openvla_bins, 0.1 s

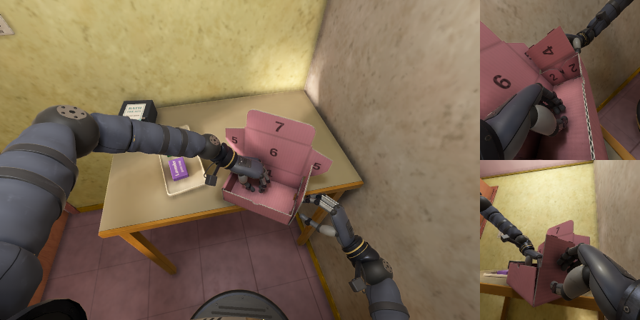R 186 142 621, -79 -22 58, 4 -95 -30, 34, tips 14 24 124, 21 76 125, 4 70 125, -12 70 122, -27 72 110. L 54 94 715, 23 67 71, -97 10 22, 11, tips 15 -35 123, 21 -61 125, 4 -60 125, -13 -62 122, -28 -63 109. Base. Head 3 52. Camera 1443, 0 -61 -79

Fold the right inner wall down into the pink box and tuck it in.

125 123 128 133 135 116 120 129 123 128 128 134 127 128 134 128 128 134 128 128 134 128 128 128 128 128 128 128 101 128 128 128 128 128 128 128 128 128 128 128 128 128 128 128 128 128 128 128 128
